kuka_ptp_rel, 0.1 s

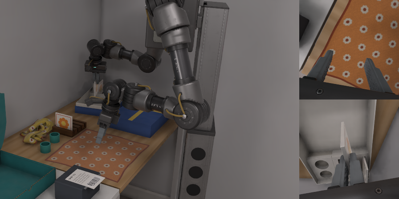R joints 10 7 14 94 -47 -104 -62, 455 -379 901, 2 -26 -96, 100 7 0, 5. L joints -26 17 -20 127 6 -84 20, 273 234 893, 24 0 -97, 1 -100 0, 60. Torso joints 945. Base. Camera -28 1491 1560, 9 -93 -36, -99 -12 7

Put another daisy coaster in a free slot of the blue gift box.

R: PTP_REL {A1 0.08, A2 1.14, A3 2.96, A4 -1.04, A5 -0.08, A6 1.16, A7 -1.93}
R: GRIP(0.4)
L: PTP_REL {A1 0.01, A2 0.07, A3 -0.07, A4 0.02, A5 -0.01, A6 0.00, A7 0.10}
